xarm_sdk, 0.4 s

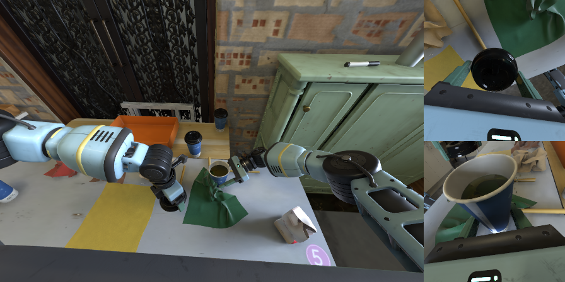R 495 -11 54, -31 85 -43, 94 34 1, 64. L 370 155 128, 0 0 -100, -68 -74 0, 96. Base. Head 3 45. Camera 162 4 629, 71 4 -71, 5 -100 0
right.set_servo_cartesian([494.8, -10.6, 53.9, 178.9, -64.8, 110.9])
right.set_gripper_position(497)
left.set_servo_cartesian([369.8, 155.1, 127.7, -180.0, 0.2, -42.5])
left.set_gripper_position(743)
base.move(0.0, 0.0, 0.0)
head.move(3.1, 45.0)

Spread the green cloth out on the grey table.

right.set_servo_cartesian([494.3, -10.5, 54.6, 179.0, -65.0, 110.9])
right.set_gripper_position(481)
left.set_servo_cartesian([320.5, 203.0, 69.2, -180.0, 0.3, -42.5])
left.set_gripper_position(722)
base.move(-0.1, 0.0, 0.0)
